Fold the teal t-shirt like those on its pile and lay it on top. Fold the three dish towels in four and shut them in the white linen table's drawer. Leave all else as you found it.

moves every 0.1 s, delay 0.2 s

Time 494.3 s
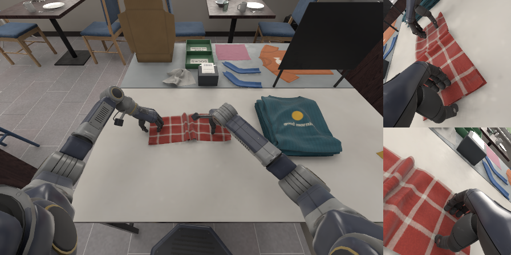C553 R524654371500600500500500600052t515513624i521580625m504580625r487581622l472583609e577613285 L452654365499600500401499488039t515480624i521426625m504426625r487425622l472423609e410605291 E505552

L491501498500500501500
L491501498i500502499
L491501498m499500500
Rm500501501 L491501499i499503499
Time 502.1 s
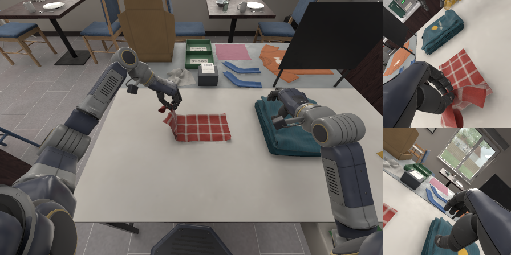C553 R572602351497588547495453588052t515513625i521581625m504580625r487581622l472583609e598619248 L478618367507600500400507493000t517457622i521441625m504442625r487447622l472445609e415592304 E505552

Lm500505498l500501500
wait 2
R499500499
Lm501505498
hold
Lt500486494
hold
R500499499 B501494500
B504481500
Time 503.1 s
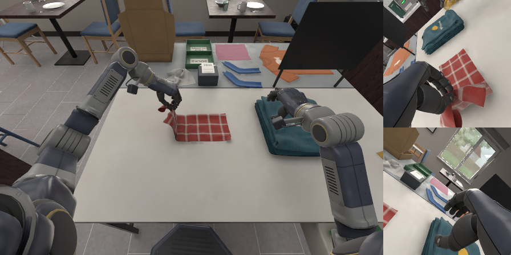C553 R572603351497588547495453588052t515513625i521581625m504580625r487581622l472583609e598619248 L478618367507600500400507493000t517457622i521442625m504442625r487447622l472445609e415592304 E505552

B507466500
B508455500
B509449499
B509449499
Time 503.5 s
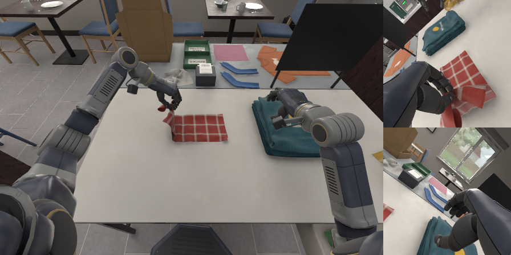C553 R573602352498588547494453588052t515513625i521581625m504580625r487581622l472583609e601619248 L479618368508600500401508493000t517457622i521442625m504442625r487447622l472445609e418592305 E505552

B508457500
R495498498500500500500 B506471500
B503487500
hold
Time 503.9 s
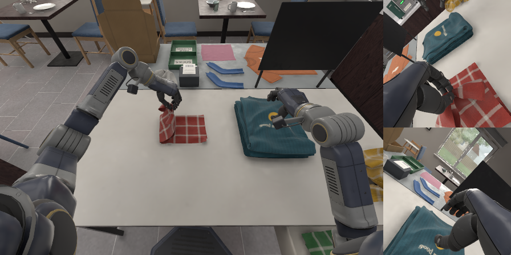C553 R571603351497588547495453588052t515513625i521581625m504580625r487581622l472583609e596619248 L478617367506600500400506493000t517457622i521442625m504442625r487447622l472445609e413592304 E505552

hold
hold
hold
hold
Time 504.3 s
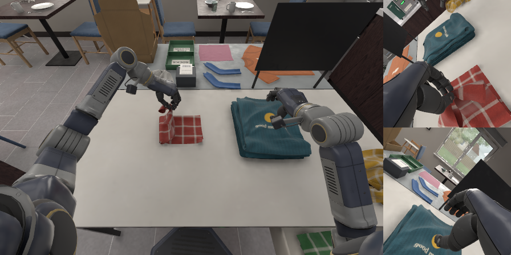C553 R571602351497588547495453588052t515513625i521581625m504580625r487581622l472583609e598619248 L478618367507600500401507493000t517457622i521442625m504442625r487447622l472445609e415592304 E505552

hold
hold
hold
hold
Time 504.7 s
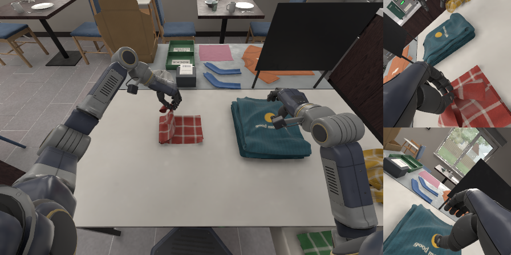C553 R572603351497588547495453588052t515513625i521581625m504580625r487581622l472583609e597619248 L478618367507600500400507493000t517457622i521442625m504442625r487447622l472445609e415592304 E505552

hold
hold
L503503499500500503500
L505506500500501506500
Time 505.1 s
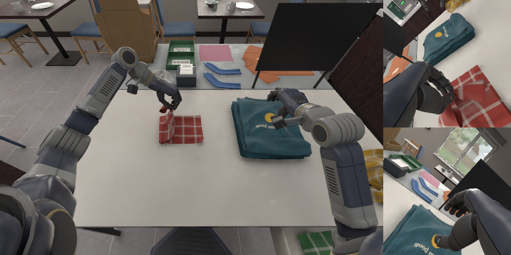C553 R572602351497588547495453588052t515513625i521581625m504580625r487581622l472583609e598619248 L478618367507600500400507493000t517457622i521442625m504442625r487447622l472445609e415592304 E505552

L509510500500502510500
L513514500500502512500
L516517500500502513500
L516517501500502513500r500501500
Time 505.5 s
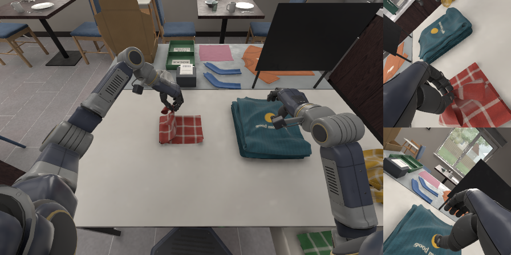C553 R572602351497588547495453588052t515513625i521581625m504580625r487581622l472583609e598619248 L480620368501600500400501494000t517457622i521442625m504442625r487447622l472445609e418590307 E505552

L517518501500501512500
L518519501500501510500
L520520500500501509500
L522520500500501508500
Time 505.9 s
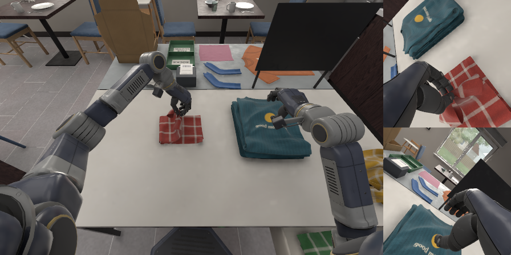C553 R572603351497588547495453588052t515513625i521581625m504580625r487581622l472583609e598619248 L487628368479598500402479497000t517457622i521442625m504442625r487448622l472445609e426587312 E505552

L522521500500501508500
L521522500501501507500
L519523500501500507500
L516523500500500506500m500505498
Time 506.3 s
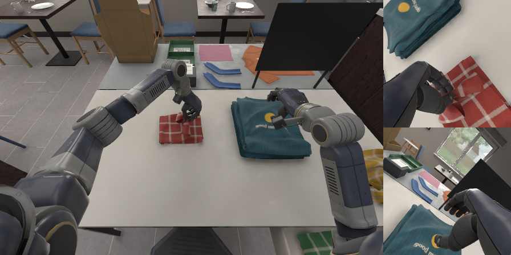C553 R572603351497588547495453588052t515513625i521581625m504580625r487581622l472583609e598619248 L496638369466594499406466499000t517457622i521442625m504442625r487448622l472445609e438586315 E505552

L512519500500500504500
L508514499501500503500e516497501
L503507499i500512496
L500501499500500500500
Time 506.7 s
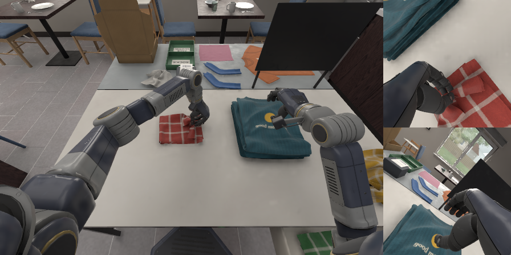C553 R572603351497588547495453588052t515513625i521581625m504580625r487581622l472583609e597619248 L503647370458591499409457499000t517457622i521442625m504443625r487448622l472445609e450586316 E505552

hold
Lt500485494m500505498l500501500
hold
hold
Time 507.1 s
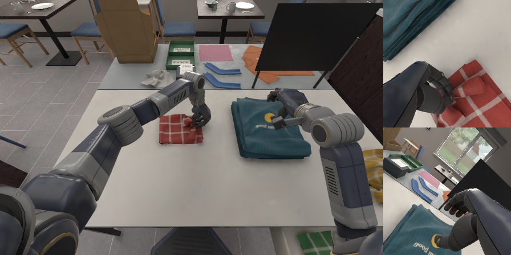C553 R572603351497588547495453588052t515513625i521581625m504580625r487581622l472583609e597619247 L504650370456590499410456499000t517458622i522442626m504443625r487448622l472445609e452586316 E505552

L498499499i498512495m501506498
hold
Lr500501500
hold
Li500513495
hold
Lt500486495i500512496m500505498r500499500
L500498499t499494498i500507498m500503499r500497500l500497500
L500497499500500499500t498506501i500499499m500497500r500491500l500493500
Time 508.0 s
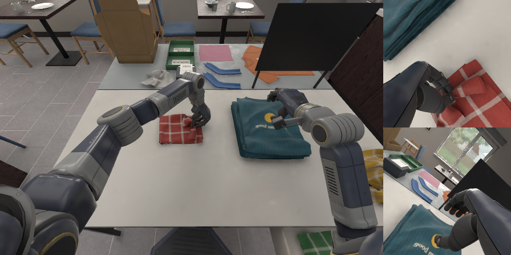C553 R572603351497588547495453588052t515513625i521581625m504580625r487581622l472583609e597619247 L504650370456590499410456499000t517458622i521442626m504443625r487449622l472446609e451586316 E505552

L500497498500500498500t498510502i500497500m500496500r500491500
L500498498t498514502i500493500m500493500r500491500l500493500
L500498499500500499500t499510501r500494500l500493500
L500498499t500507500i500494500m500494500r500493500l501492500
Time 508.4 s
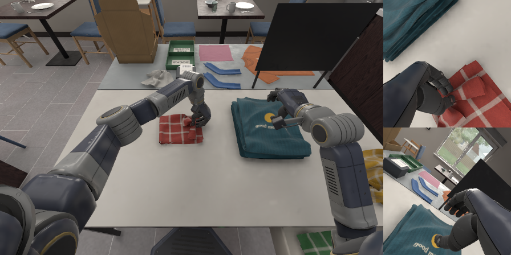C553 R572603351497588547495453588052t515513625i521581625m504580625r487581622l472583609e597619247 L504649370458591499409458499009t515464624i521440625m504440625r487440621l472440609e451586316 E505552

L500498499501500499500t500504500i500496500m500496500l500493500
L500497499501500498500t500505500i500494500m500494500r500494500l500493500
L500497499r500495500l500495500
L500498499500500499500t500506500i500494500m500494500r500494500l500494500
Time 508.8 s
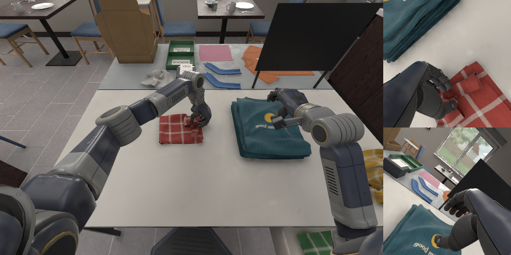C553 R572603351497588547495453588052t515513625i521581625m504580625r487581622l472583609e597619247 L505648370459591500409459499025t515473625i521433625m504433625r487433621l473431609e450586316 E505552

L501498499500500499500l500495500
L500498499500500499500i500497500
hold
hold
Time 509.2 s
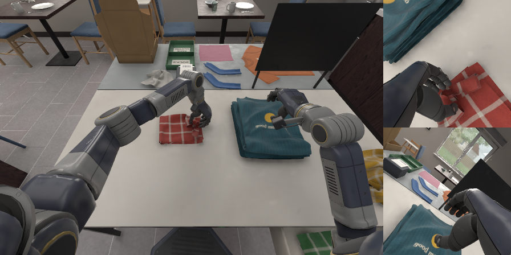C553 R572603351497588547495453588052t515513625i521581625m504580625r487581622l472583609e597619247 L505648370460592500408460499037t515479625i521427625m504427626r487426621l472424610e450586316 E505552

hold
L500490498500500498500t500501500i500499500m500499500r500499500
L501480498500499496500t500502500r500498500l500499500
L500475498500498493500m500499500
L496476498500498492500
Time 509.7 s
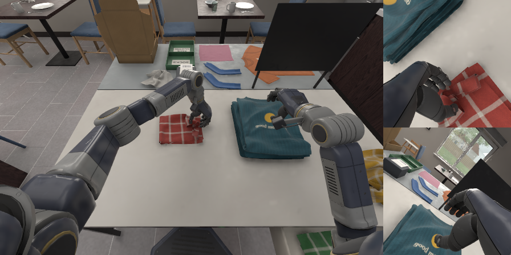C553 R572603351497588547495453588052t515513625i521581625m504580625r487581622l472583609e597619247 L505647370461592500408461499039t515480625i521426625m504426626r487426621l472423610e449586316 E505552

L485482498500498491500
L473490498500498490500
L463494498500498489500e461514487
L457496498500497490500e460514483
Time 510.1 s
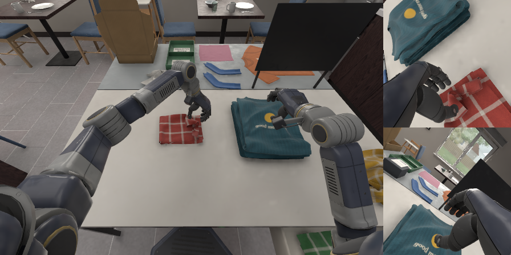C553 R572603351497588547495453588052t515513625i521581625m504580625r487581622l472583609e597619248 L505637369471596500404471497041t515481625i521425626m504425626r487424621l472423610e441586315 E505552

L457498497500497491500e466513483
L461501497500498492500i500499500m500499500
L465505497500499494500
L467509497501499496500t500501500l500499500
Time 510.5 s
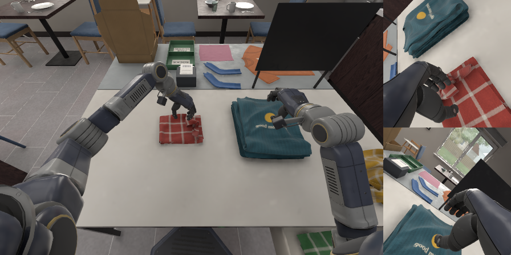C553 R572602351497588547495453588052t515513625i521581625m504580625r487581622l472583609e598619248 L487635369488599499401488492041t515482625i521425626m504425626r487424621l472422610e424593308 E505552

L468512497501498496500
L469515497500498495500
L474514498500499496500
L482511498500499498500
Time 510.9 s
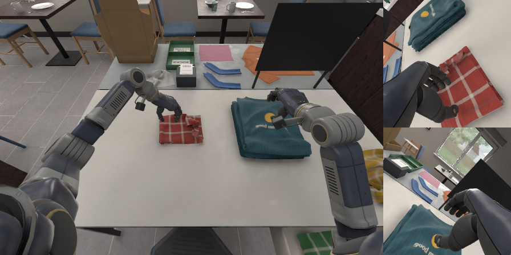C553 R572603351497588547495453588052t515513625i521581625m504580625r487581622l472583609e598619248 L472639368496600500401496490043t514482625i521424626m504424626r487424621l472422610e415599300 E505552

L491506498
L497501499500500500500
hold
hold
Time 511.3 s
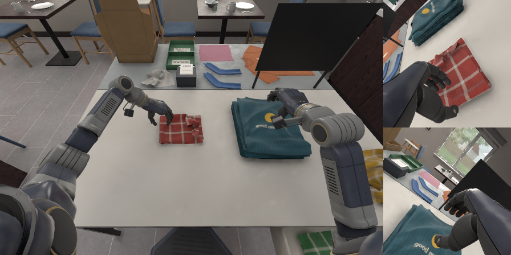C553 R572603351497588547495453588052t515513625i521581625m504580625r487581622l472583609e598619248 L464644367501600500401501488043t514482625i521424626m504424626r487424621l472422610e413602296 E505552

hold
hold
L501499499
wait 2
L500500499
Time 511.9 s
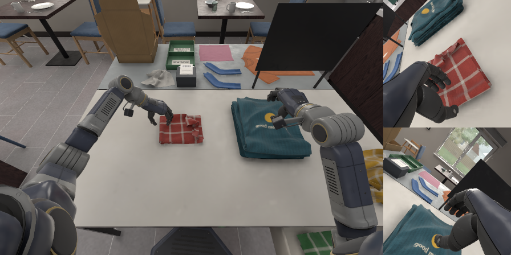C553 R572603351497588547495453588052t515513625i521581625m504580625r487581622l472583609e598619248 L464643367501600500401501489043t514482625i521424626m504424626r487424621l472422610e413602296 E505552

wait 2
L500502499
L500505499e499499501
L500508499500500499500
L499510499
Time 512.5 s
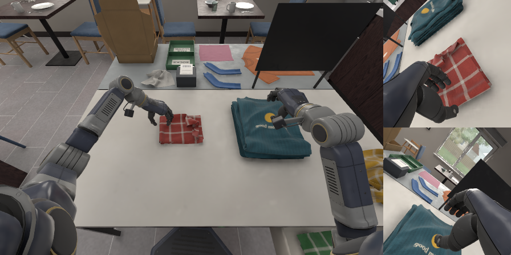C553 R572603351497588547495453588052t515513625i521581625m504580625r487581622l472583609e598619248 L465644367501600500401501489043t514482625i521424626m504424626r487424621l472422610e413602296 E505552

L500512499500500498500
L500512499
L500512499501500499500
L500511499501500499500
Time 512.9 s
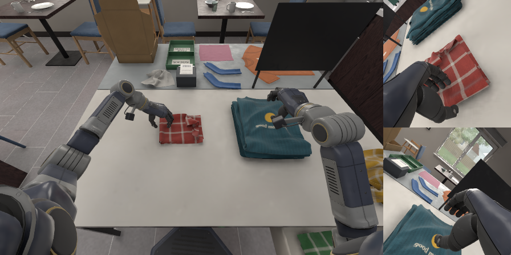C553 R572602351497588547495453588052t515513625i521581625m504580625r487581622l472583609e598619248 L464649367503600500401503489043t514482625i521424626m504424626r487424621l472422610e413603295 E505552

L500509499500500499500
L500506499
L500503499
hold
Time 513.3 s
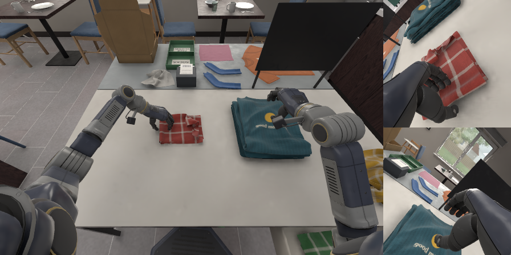C553 R572602351497588547495453588052t515513625i521581625m504580625r487581622l472583609e598619248 L465654367504600500401504489043t514482625i521424625m504424625r487424621l472422610e415605294 E505552

L499502499500500500500t501500500m500499500
Li500499500
L500502499t501498500i500501500m499500500r500503500l500503500
L501502499t501493499i500503500m500502500r500506500l500506500
L502502499t501487498i500506499m500503499
L502501499t501481496i500509498m500505499l500504500
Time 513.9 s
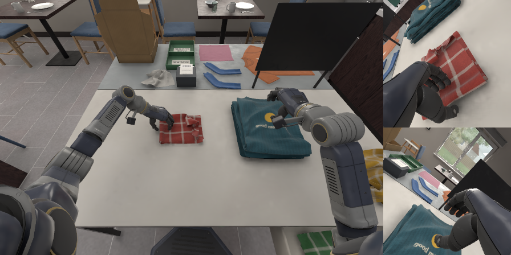C553 R572602351497588547495453588052t515513625i521581625m504580625r487581622l472583609e598619248 L465654368504600501401504489043t515482624i521425625m504424625r487425622l472422610e415605295 E505552

L502501499t501481495i499511498m500506499r500503500l500503500
L502501499t501486496i499510498m500506499r500503500l500504500
L502500499t501491498i500508499m500505500r500504500l500504500
L502500499t500494499i500506499m500505500r500504500l500504500
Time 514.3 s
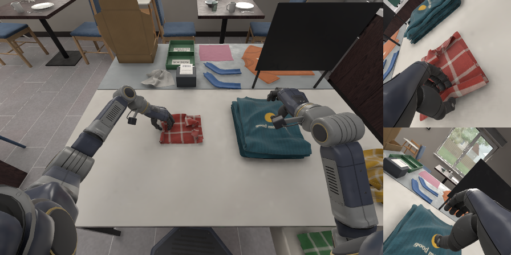C553 R572602351497588547495453588052t515513625i521581625m504580625r487581622l472583609e598619248 L466654367504600501401504489019t516465621i521433624m504430624r487430621l472428610e415605295 E505552

L503500500t500496499i500505499m500504500r500504500l500504500
L503500500t500496499i500505499m500504500r500505500l500504500
L502500499t500495499i500505499m500504500l501504500
L502500499i500505499r500503500l501503500
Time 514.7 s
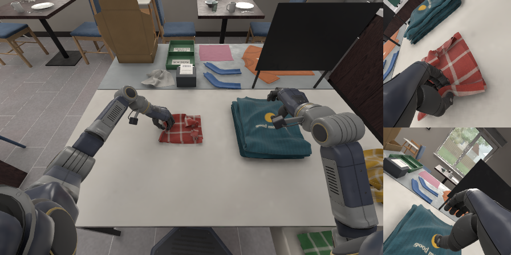C553 R572602351497588547495453588052t515513625i521581625m504580625r487581622l472583609e598619248 L467654368504600501401504489004t517457619i521440623m504436624r487435621l472433610e416605295 E505552

L503500499t500494498i500506499m500503500r500503500l500503500
L503500499t500493498i500507499m500503500l500503500
L503501499m500503499r500503500
Lt501492497i499507498m500503499l500502500
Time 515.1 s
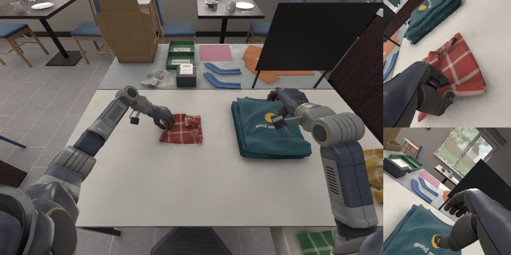C553 R572602351497588547495453588052t515513625i521581625m504580625r487581622l472583609e598619248 L468654368504600501401504489001t516456620i521441624m504439624r487440622l473438610e416605295 E505552

L501501499t501490496i499508497m500504499r500503500l500502500
hold
hold
Ll500501500
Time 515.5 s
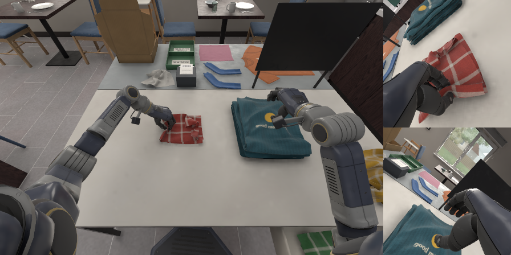C553 R572602351497588547495453588052t515513625i521581625m504580625r487581622l472583609e598619248 L469654368504600501401504489000t516457621i520442624m504442624r487444622l472441610e417605296 E505552

hold
hold
Li500509497
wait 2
L503494499500500499500
L506485499500500498500
L508475499501500496500m501503499l500501500e497494503
L509468499501500495500t501489496r500501500e496492504
